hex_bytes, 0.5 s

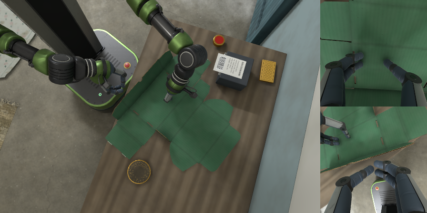R -156 843 255, 45 86 -21, -74 24 -63, 0, tips 0 -8 142, 12 9 144, -12 9 144. L 54 910 250, 1 100 -1, -65 0 -76, 46, tips 0 32 146, 12 -31 147, -12 -32 147. Base. Camera 929, -1 98 21, 100 1 0

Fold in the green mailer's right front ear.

89FB02A278C57E27F4E608008008008008008008008008008008008008008008009D580080C804800800800800800800800800800
